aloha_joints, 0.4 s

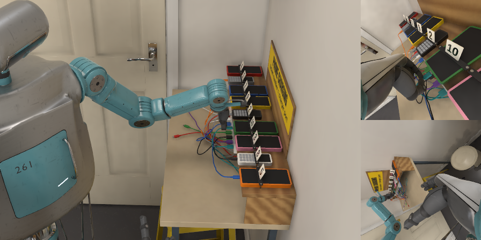R joints 55 7 -64 56 -60 63 -124, 432 124 201, -59 78 21, 35 48 -80, 96, tips 15 -12 123, 21 106 124, 4 106 125. L joints -2 39 45 93 3 -109 86, 231 688 135, 18 -3 -98, 62 -77 14, 0, tips 15 -39 107, 19 -53 109, 6 -45 62. Torso joints 417. Base. Camera 986 -415 1072, -55 62 -56, 75 67 0
[-0.032, 0.678, 0.777, 1.632, 0.050, -1.895, 1.497, 0.00, 0.015, -0.039, 0.107, 0.019, -0.053, 0.109, 0.006, -0.045, 0.062, 0.953, 0.128, -1.118, 0.985, -1.039, 1.094, -2.168, 1.00, 0.015, -0.012, 0.123, 0.021, 0.106, 0.124, 0.004, 0.106, 0.125, 0.417, 0.000, 0.000, 0.000]

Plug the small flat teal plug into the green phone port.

[0.008, 0.700, 0.748, 1.580, 0.041, -1.880, 1.511, 0.00, 0.019, -0.050, 0.100, 0.022, -0.040, 0.100, 0.006, -0.045, 0.063, 0.956, 0.120, -1.117, 0.969, -1.038, 1.098, -2.174, 1.00, 0.015, -0.012, 0.123, 0.021, 0.106, 0.124, 0.004, 0.106, 0.125, 0.417, 0.000, 0.000, 0.000]
